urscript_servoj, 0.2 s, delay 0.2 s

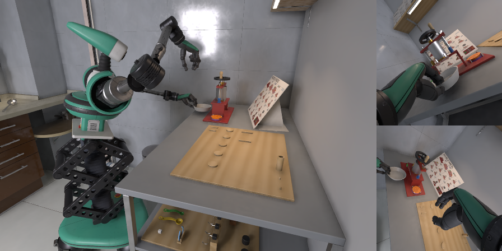R joints 152 64 -93 111 -85 93 -134, 469 -238 351, 6 0 -100, 100 1 6, 27, tips 14 26 124, 24 68 125, 7 68 125, -10 40 66, -22 39 60. L joints 78 51 -80 93 -5 -2 81, 677 91 49, 52 -47 -71, -57 43 -70, 0, tips 16 -38 124, 24 -52 125, 7 -54 125, -10 -43 56, -22 -42 51. Torso joints 163. Base. Camera -41 -1211 447, 43 83 -35, 89 -46 0
servoj([2.6483, 1.1199, -1.6160, 1.9354, -1.4817, 1.6259, -2.3305]) # right
rq_move(184) # right
set_thumb([0.014, 0.026, 0.124]) # right
set_index([0.024, 0.068, 0.125]) # right
set_middle([0.007, 0.068, 0.125]) # right
set_ring([-0.010, 0.040, 0.066]) # right
set_little([-0.022, 0.039, 0.060]) # right
servoj([1.3693, 0.8961, -1.3879, 1.6250, -0.0850, -0.0298, 1.4207]) # left
rq_move(254) # left
set_thumb([0.016, -0.038, 0.124]) # left
set_index([0.024, -0.052, 0.125]) # left
set_middle([0.007, -0.054, 0.125]) # left
set_ring([-0.010, -0.043, 0.056]) # left
set_little([-0.022, -0.042, 0.051]) # left
set_torso([0.163])
set_base([0.000, 0.000, 0.0000])

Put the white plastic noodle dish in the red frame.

servoj([2.6475, 1.1202, -1.6165, 1.9344, -1.4821, 1.6251, -2.3315]) # right
set_thumb([0.015, 0.027, 0.124]) # right
set_little([-0.021, 0.039, 0.060]) # right
servoj([1.2782, 0.8365, -1.2812, 1.5759, -0.1280, -0.0139, 1.3851]) # left
rq_move(255) # left
set_thumb([0.019, -0.054, 0.118]) # left
set_index([0.022, -0.045, 0.122]) # left
set_middle([0.006, -0.046, 0.121]) # left
set_ring([-0.011, -0.042, 0.056]) # left
set_base([0.000, 0.000, 0.0001])
